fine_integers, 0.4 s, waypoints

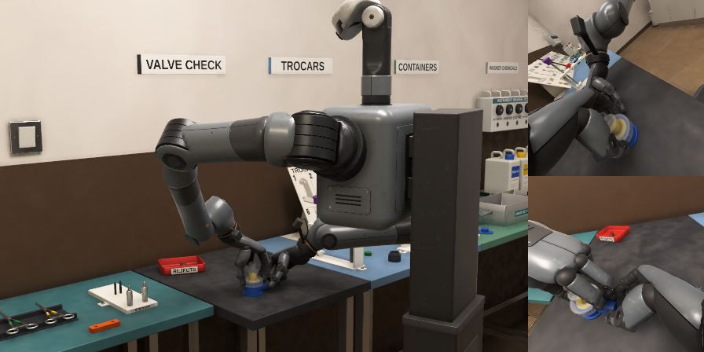R 427 -146 18, 12 72 -69, 91 -36 -21, 9, tips 18 26 124, 24 58 124, 6 45 63, -14 42 56. L 441 -92 45, 1 -1 -100, 31 95 0, 47, tips 18 -17 123, 27 -80 125, 6 -80 124, -14 -43 56. Base. Camera -494 1283 574, 54 -83 -15, -84 -54 -1
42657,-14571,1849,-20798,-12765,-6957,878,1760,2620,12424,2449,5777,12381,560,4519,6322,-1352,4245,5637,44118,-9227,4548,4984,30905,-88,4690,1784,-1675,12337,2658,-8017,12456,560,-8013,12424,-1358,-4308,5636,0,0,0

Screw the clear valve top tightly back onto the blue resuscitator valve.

42911,-14774,1806,-20813,-12799,-6959,0,1968,4853,11765,2349,4777,11981,560,4497,6383,-1337,4212,5690,43808,-9171,4299,5928,30865,-59,3189,1834,-4872,11442,2559,-6280,12167,560,-6404,12020,-1350,-4318,5639,-1,1,-3
